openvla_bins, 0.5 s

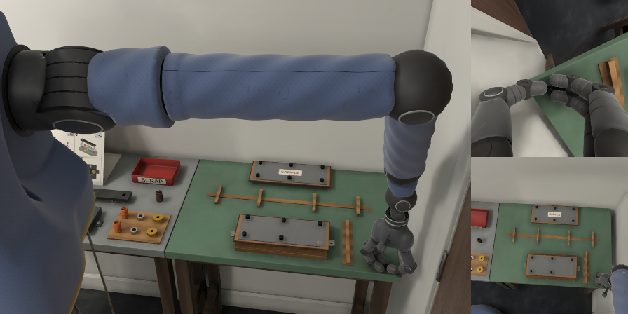R 422 314 1423, 2 81 58, -77 -35 53, 4, tips 0 -15 158, 15 9 159, -15 13 160. Base. Camera 1909, -3 -82 -57

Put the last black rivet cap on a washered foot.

128 114 119 128 128 128 1 128 129 128 128 128 128 128 127 128 128 128 128
